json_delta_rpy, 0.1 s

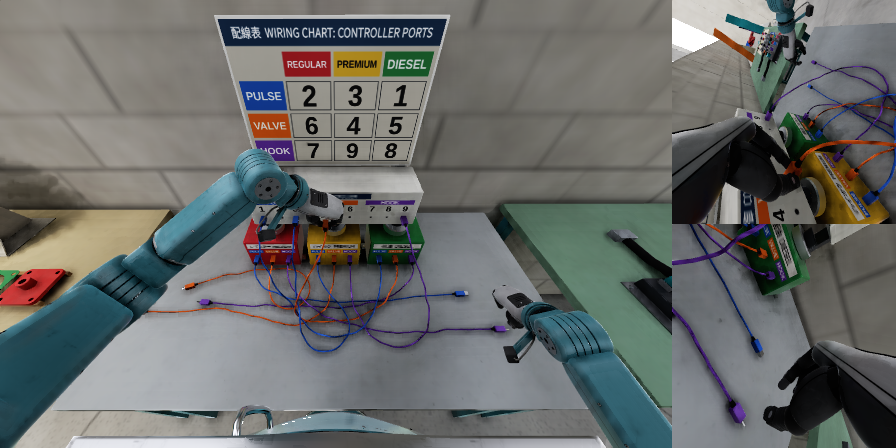R 352 -435 93, 5 -42 -91, 99 12 0, 16, tips 16 25 124, 15 69 125, 6 43 74. L 500 26 273, 41 6 -91, -10 100 2, 1, tips 15 -36 124, 17 -60 125, 7 -45 63. Base. Head 0 46. Camera 119 -1 664, 69 0 -72, 0 -100 0

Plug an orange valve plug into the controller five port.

{"right": {"position": {"x": -2.3, "y": -5.9, "z": -8.7}, "rotation": {"roll": 0.1, "pitch": 0.0, "yaw": -2.1}}, "left": {"position": {"x": 7.0, "y": -4.0, "z": -9.0}, "rotation": {"roll": -0.2, "pitch": -0.1, "yaw": -1.0}, "grip": 0.00, "thumb": {"thumb_x": 0.5, "thumb_y": -1.2, "thumb_z": -0.6}, "index": {"index_x": 0.4, "index_y": 1.0, "index_z": -1.0}}}
